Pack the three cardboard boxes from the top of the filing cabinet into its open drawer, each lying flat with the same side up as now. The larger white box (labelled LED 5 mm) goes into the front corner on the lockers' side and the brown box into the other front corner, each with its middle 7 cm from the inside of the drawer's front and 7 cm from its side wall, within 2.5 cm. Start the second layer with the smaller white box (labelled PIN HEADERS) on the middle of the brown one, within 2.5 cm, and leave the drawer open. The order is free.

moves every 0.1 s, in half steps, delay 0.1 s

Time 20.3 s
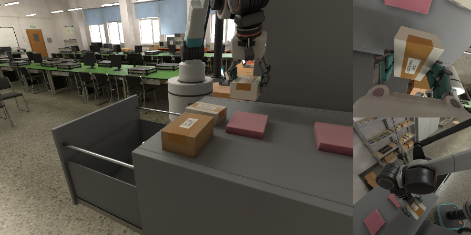C522 R555534408518593531414500551079e528436502

hold
hold
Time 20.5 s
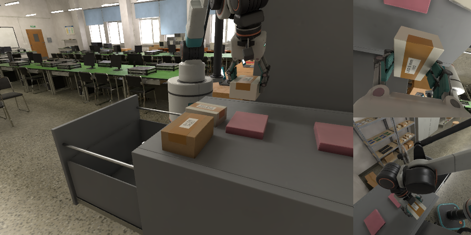C522 R555534409518593531414500551079e528436502

R478496512
R454496522
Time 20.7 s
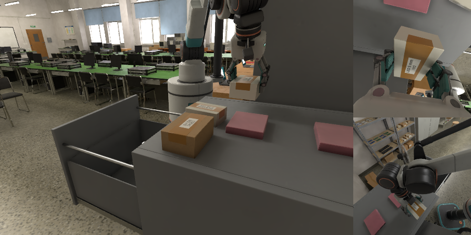C522 R555534409518593531414500551079e527435503

R427494533
R409494540
